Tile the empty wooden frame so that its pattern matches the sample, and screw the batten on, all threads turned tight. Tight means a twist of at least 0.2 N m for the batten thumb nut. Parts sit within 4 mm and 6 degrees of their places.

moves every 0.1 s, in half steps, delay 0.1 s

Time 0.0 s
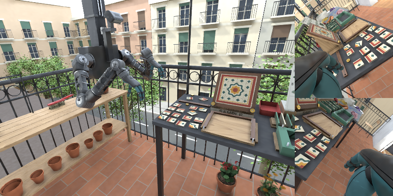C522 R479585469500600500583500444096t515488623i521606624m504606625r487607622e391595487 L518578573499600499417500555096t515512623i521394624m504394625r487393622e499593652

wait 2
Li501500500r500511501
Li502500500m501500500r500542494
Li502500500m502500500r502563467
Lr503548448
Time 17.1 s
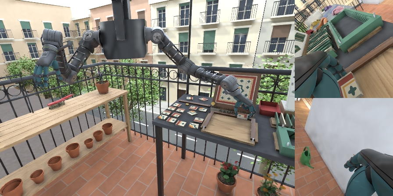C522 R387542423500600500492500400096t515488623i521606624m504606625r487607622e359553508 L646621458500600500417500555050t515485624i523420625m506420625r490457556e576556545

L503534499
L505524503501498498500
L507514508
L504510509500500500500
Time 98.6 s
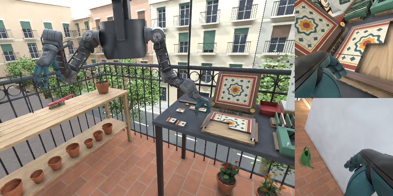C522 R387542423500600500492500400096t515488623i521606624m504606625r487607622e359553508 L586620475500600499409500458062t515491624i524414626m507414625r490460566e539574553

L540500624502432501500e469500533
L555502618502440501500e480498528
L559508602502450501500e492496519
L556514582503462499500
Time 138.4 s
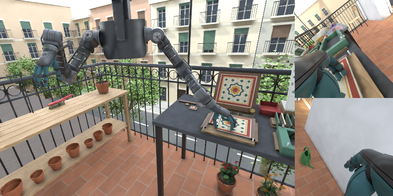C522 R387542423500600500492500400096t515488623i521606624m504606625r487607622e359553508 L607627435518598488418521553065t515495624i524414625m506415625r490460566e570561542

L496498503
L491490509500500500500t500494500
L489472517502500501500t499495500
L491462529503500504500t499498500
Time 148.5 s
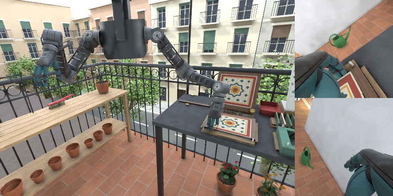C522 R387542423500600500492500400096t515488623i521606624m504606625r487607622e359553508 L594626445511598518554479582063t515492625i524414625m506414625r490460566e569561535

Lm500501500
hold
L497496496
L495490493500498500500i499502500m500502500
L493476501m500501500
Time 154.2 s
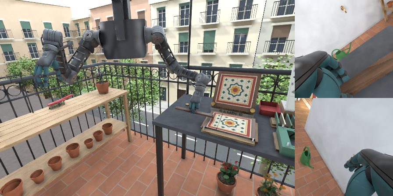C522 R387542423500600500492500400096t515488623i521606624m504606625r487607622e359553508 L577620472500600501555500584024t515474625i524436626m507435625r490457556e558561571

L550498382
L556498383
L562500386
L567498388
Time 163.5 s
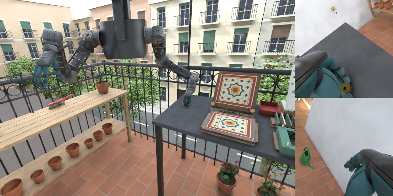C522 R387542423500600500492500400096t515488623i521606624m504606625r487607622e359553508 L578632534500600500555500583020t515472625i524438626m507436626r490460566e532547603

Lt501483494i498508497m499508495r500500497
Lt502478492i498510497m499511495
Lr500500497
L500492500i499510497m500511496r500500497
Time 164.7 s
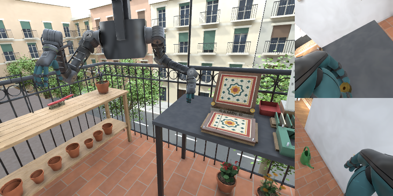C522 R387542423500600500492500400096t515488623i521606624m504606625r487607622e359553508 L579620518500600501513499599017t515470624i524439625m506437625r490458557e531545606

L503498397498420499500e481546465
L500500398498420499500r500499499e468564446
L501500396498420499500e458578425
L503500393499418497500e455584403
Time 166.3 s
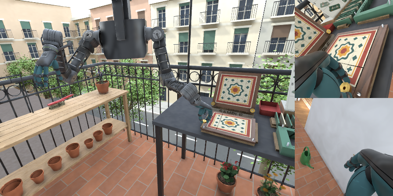C522 R387542423500600500492500400096t515488623i521606624m504606625r487607622e359553508 L581620444500600500405500469017t515470624i524439625m506437625r490457555e536574526

hold
hold
L496506482
L492512468
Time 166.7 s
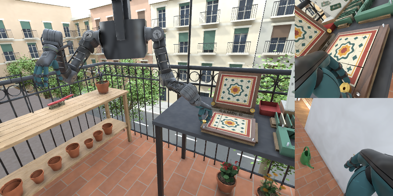C522 R387542423500600500492500400096t515488623i521606624m504606625r487607622e359553508 L581621443500600500405500469017t514471624i524440625m506437625r490457555e536574525

L492512473
L496510491500504500500
L499508502500524500500e524500527
L500506500500546500500e540502551
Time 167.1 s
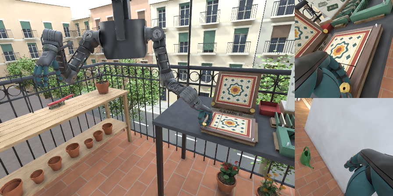C522 R387542423500600500492500400096t515488623i521606624m504606625r487607622e359553508 L580623439500600500403500476017t514471624i524440625m506437625r490457555e537573524

L502506501500568500500
L499508502501576503500
L499504502499552502500t502479493
L498500499500522500500
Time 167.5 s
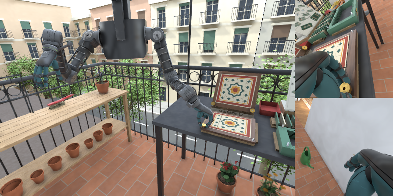C522 R387542423500600500492500400096t515488623i521606624m504606625r487607622e359553508 L580624440500600500402500521017t514471624i524440625m506437625r490457555e546573536

L498500499500504500500
hold
L500500500499504502500
L500502500500526500500t502482494i498507497m500510496
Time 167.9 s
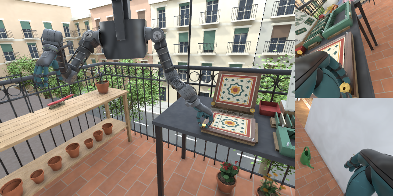C522 R387542423500600500492500400096t515488623i521606624m504606625r487607622e359553508 L580624440500600500403500522017t514471624i524440625m506437625r490457555e546573537

L500506500500552500500t502483495i498507498
L500506500500580500500t502484495m499509497e571470561
L500506500499600502500i499506498
L499506502499608502500t502484496m500508497
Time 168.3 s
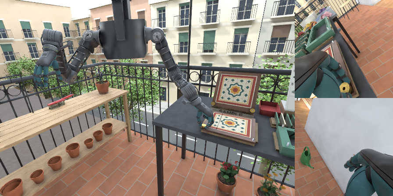C522 R387542423500600500492500400096t515488623i521606624m504606625r487607622e359553508 L580625439500600500426500568018t515471624i523440625m506438625r490457555e559567547

L497504501499608502500t501484496m500507497e623410530
L497504501500598500500t501485496
L497504501501588503500
L497504501501578503500t500485496m500506498
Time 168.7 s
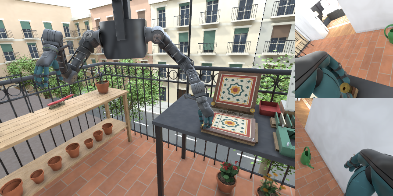C522 R387542423500600500492500400096t515488623i521606624m504606625r487607622e359553508 L580625440501600500487500599018t515472624i523440625m506438625r490457555e582548549

L499504502501568503500i499505499
L499504502499560502500
L502504501499556502500e523462462
L502504501501558503500
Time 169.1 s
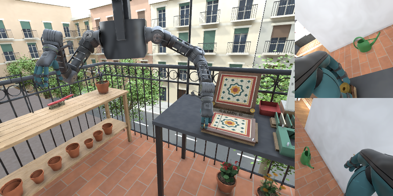C522 R387542423500600500492500400096t515488623i521606624m504606625r487607622e359553508 L580625440501600500531500595018t515472624i523440625m506438625r490457555e593532540

L500504500502564501500
L500504500500568500500
L499504502499576502500
L499504502499590502500
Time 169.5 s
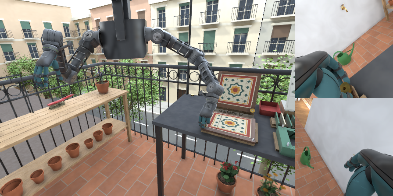C522 R387542423500600500492500400096t515488623i521606624m504606625r487607622e359553508 L580625440500600500572500570018t516471624i523439625m506438625r490457555e590538535

L500502500499590502500
L500502500502558501500
hold
hold
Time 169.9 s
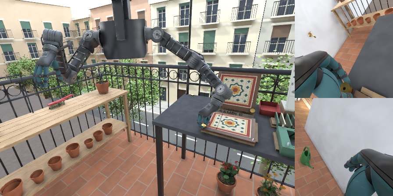C522 R387542423500600500492500400096t515488623i521606624m504606625r487607622e359553508 L580625440500600500594500535018t516471624i523439626m506438625r490457555e586542525

L499500502t498487496m500506498
L499500502500492500500t499494498i500502499m500503499
L499500502500452500500t500501500i500499500m500499500
L502500501500410500500t501502500i500497500m500498500
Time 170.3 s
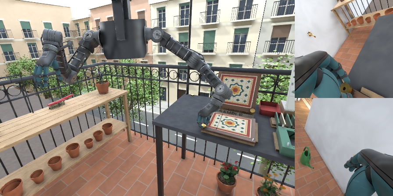C522 R387542423500600500492500400096t515488623i521606624m504606625r487607622e359553508 L580625440500600500589500546020t515473624i524439625m506437626r490457555e587541528

L501500503500408500500t501504500i500495500m500496500e532464567
L502500501500426500500t500507500i500490500m500493499r500501503
L502500496500438500500t500504500m500494499r500503506
L499500497500442500500t499501500i500496500m500496500r500503507e517468516
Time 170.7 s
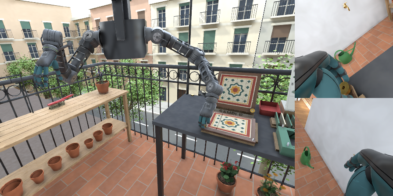C522 R387542423500600500492500400096t515488623i521606624m504606625r487607622e359553508 L580625440500600501550499587034t516478624i524429626m506429625r490459559e593534538

L496500500500444500500m500499500r500501506e504492522
L496500500500444500500m500501500r500500504e487524536
L497500501499442502500
L500500500498442499500r500500502
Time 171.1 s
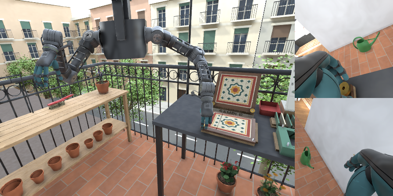C522 R387542423500600500492500400096t515488623i521606624m504606625r487607622e359553508 L579625440499600501512499599034t515478624i524429625m506428625r490460565e591537545

L501500498499438497500
L501500498499422497500
L499500497498408499500
L499502497500396500500
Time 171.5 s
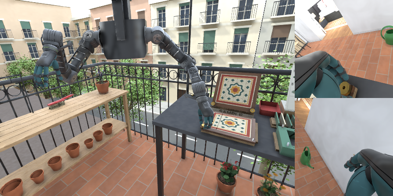C522 R387542423500600500492500400096t515488623i521606624m504606625r487607622e359553508 L579625440499600500460500592034t515478624i524429625m506429625r490460566e575556552

L500502496501384498500
L501500494501376498500
L500500496501374498500e386552404
L501500498501376498500
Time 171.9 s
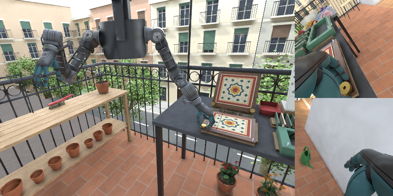C522 R387542423500600500492500400096t515488623i521606624m504606625r487607622e359553508 L580625440499600499405499531034t515478624i524429625m506429625r490460566e549572540

L504498497501378498500t500498500i500503500m500502500
L499500497503410499500t500488500i500512500m500512500
L495500497503458499500i500512500
Lt501500500i500503500m500505500
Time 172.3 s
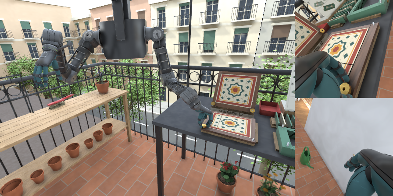C522 R387542423500600500492500400096t515488623i521606624m504606625r487607622e359553508 L580625439500600499405499470020t514472625i524438626m506436626r490460566e537573522

Lt501497498i499498499m500499498r500500499
Lt501490496i499500498m500501497r500500497
Lt500491498m500500499
L500500500500534500500t499494498r500500497
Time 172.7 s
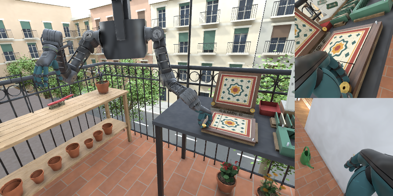C522 R387542423500600500492500400096t515488623i521606624m504606625r487607622e359553508 L579625440500600500405500470020t516471624i523436625m506435624r490460564e537573522

L500498500500582500500i500503499m500502499r500500497e553502583
L499500502500616500500t500493498m500504498r500500497
L499500502500626500500t500492498i499504499r500500497
L499498502500626500500t499490498i499504499r500499497e609452597
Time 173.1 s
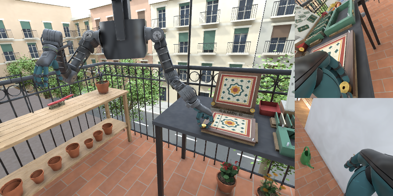C522 R387542423500600500492500400096t515488623i521606624m504606625r487607622e359553508 L579625440500600500408500538020t516471623i524437624m506436624r490460560e550572541

L499498502500626500500m500504499r500499497
L499498502499618502500t499489497i500506499m500505499
L499498502499608502500m500506499r500499498
L499498502501596503500
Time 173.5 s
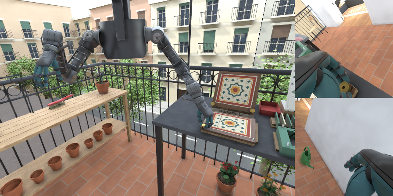C522 R387542423500600500492500400096t515488623i521606624m504606625r487607622e359553508 L579625440501600500466500594019t515470624i524437625m506435625r490459557e575556552

L500498500501580503500m499507498r500499499
L500498500500564504500
L500498500498556504500
L502498501499554502500t501491498i499504499m500505498r500499500
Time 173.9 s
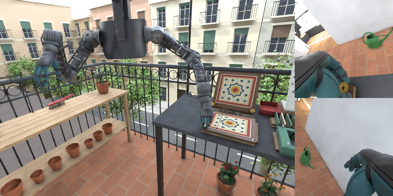C522 R387542423500600500492500400096t515488623i521606624m504606625r487607622e359553508 L580625440500600500515500599018t514470624i524438625m505436625r490458556e591536544

L504498500500554500500t501493498i499503499m501504498
L503498499502554501500t500492498
L503498499502556501500t499491498i499505499
L502498501499558502500t499489497i499506498m500506498
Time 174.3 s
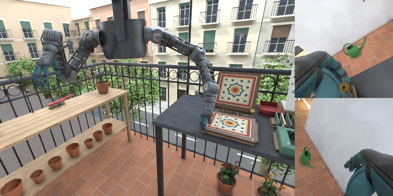C522 R387542423500600500492500400096t515488623i521606624m504606625r487607622e359553508 L580625440500600501551499586019t516470624i524437625m507435625r490457556e593534538

L500498500499568502500t499491497
L501500498500590500500t499489497
L499498497500584500500t500493498i499504499m500504498
L501498498500506500500t500498500i500501500m500501500
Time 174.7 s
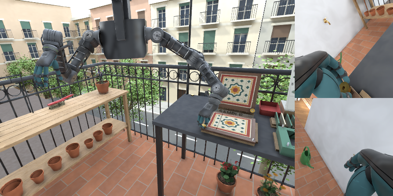C522 R387542423500600500492500400096t515488623i521606624m504606625r487607622e359553508 L580625441500600500588500547019t515471624i524438625m507436625r490457556e587541528

L500498500500432500500t500501500i500498500m500498500
L501498503501414498500t499502499i500496500m500495500
L500500500500428500500t500505500i500493500m500494500r500501501e527460538
L500500496500438500500i500494500m500495500r500502505
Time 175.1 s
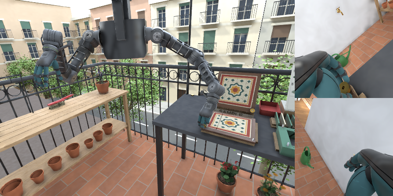C522 R387542423500600500492500400096t515488623i521606624m504606625r487607622e359553508 L580625440500600501557499582027t515474624i524433625m507431625r490457556e592535538

L498500499500442500500t500504501i500496501m500498501r500501505e517468516
L496500500500444500500r500501506e500500525
L496500500497444501500i500499500r500501505e484532539
L496502500498444499500r500501504
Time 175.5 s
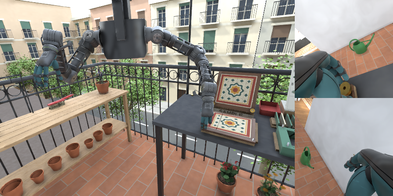C522 R387542423500600500492500400096t515488623i521606624m504606625r487607622e359553508 L580624440500600500520500598034t515478625i524429625m507429626r490459563e593534543

L500500500500444500500
L501500498500436500500r500500501
L503500499499420497500
L500500500499404497500
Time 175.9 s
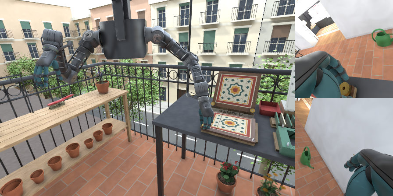C522 R387542423500600500492500400096t515488623i521606624m504606625r487607622e359553508 L580625440499600500474500597034t515478625i524429625m507429626r490460566e580551551

L499500497499390497500
L500500496501380498500
L500500496501376498500e377570425
L500500496501376498500
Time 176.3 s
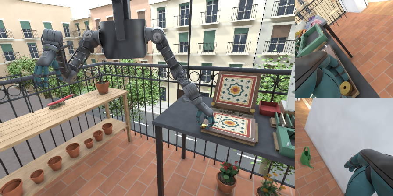C522 R387542423500600500492500400096t515488623i521606624m504606625r487607622e359553508 L580625440499600500412499547034t515478625i524429625m507429626r490460566e554570544

L504500497501376498500
L501500498501380498500t500494500i500504501m500505500e425508382
L498500499501420498500t500487500i500511501m500513500
L499498497503466499500t500487500i500512500m500513500
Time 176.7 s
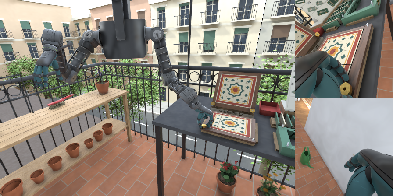C522 R387542423500600500492500400096t515488623i521606624m504606625r487607622e359553508 L580625440500600499404499472024t514473625i524433626m507435626r490460566e538573524

Lt501498499i500500499m499499499
Lt502493497i499498498m499500497r500500499
L500502500t502487495i499501498m499502496r500500497
L502500501500506500500t502487496i499504499m500504498
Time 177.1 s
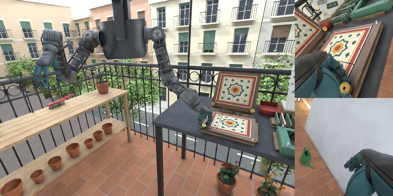C522 R387542423500600500492500400096t515488623i521606624m504606625r487607622e359553508 L580625440499600500405499469021t515471624i523436625m506436624r490459564e538573522

L503498499500544500500t502487496i499506499m500506498r500500497
L500498500500592500500r500500497
L499498502500620500500t501487497e580488613
L500498500500626500500m500505499r500500497
